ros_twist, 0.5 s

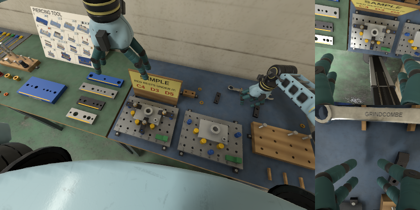R 548 -426 50, 0 0 -100, -12 -99 0, 34, tips 19 -25 131, 19 25 131, -19 25 131, -19 -25 131. L 363 142 396, 0 0 -100, 0 -100 0, 112, tips 19 66 131, 19 -66 131, -19 -66 131, -19 66 131. Base. Camera 120 9 654, 48 7 -87, 15 -99 0

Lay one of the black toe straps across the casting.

right_twist: {linear: {x: -0.012, y: -0.033, z: 0.011}, angular: {x: 0.00, y: 0.00, z: -0.14}}
right_gripper: {position: 0.034}
right_thumb: {thumb_x: 0.000, thumb_y: 0.000, thumb_z: 0.000}
right_index: {index_x: 0.000, index_y: 0.000, index_z: 0.000}
right_middle: {middle_x: 0.000, middle_y: 0.000, middle_z: 0.000}
right_ring: {ring_x: 0.000, ring_y: 0.000, ring_z: 0.000}
left_twist: {linear: {x: 0.000, y: -0.001, z: 0.000}, angular: {x: 0.00, y: 0.00, z: 0.00}}
left_gripper: {position: 0.112}
left_thumb: {thumb_x: 0.000, thumb_y: 0.000, thumb_z: 0.000}
left_index: {index_x: 0.000, index_y: 0.000, index_z: 0.000}
left_middle: {middle_x: 0.000, middle_y: 0.000, middle_z: 0.000}
left_ring: {ring_x: 0.000, ring_y: 0.000, ring_z: 0.000}
cmd_vel: {linear: {x: 0.000, y: 0.000}, angular: {z: 0.000}}
